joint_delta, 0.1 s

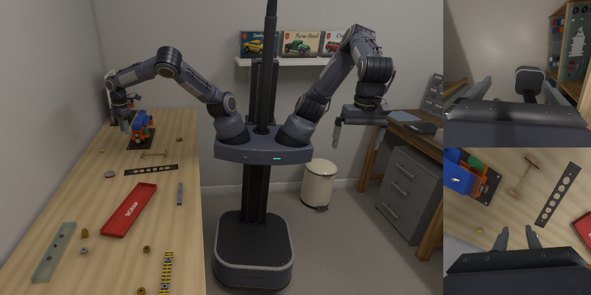R joints 29 37 -82 88 44 69 110, 123 -654 166, -1 0 -100, 69 72 0, 36. L joints -7 23 0 78 -20 83 10, 495 237 321, 0 0 -100, 0 -100 0, 110. Torso joints 574. Base. Camera 1256 -120 697, -88 -6 -47, -7 100 1

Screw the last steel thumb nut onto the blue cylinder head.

R457512517495493488461500 L500499500498500503500500 T499 B500500500
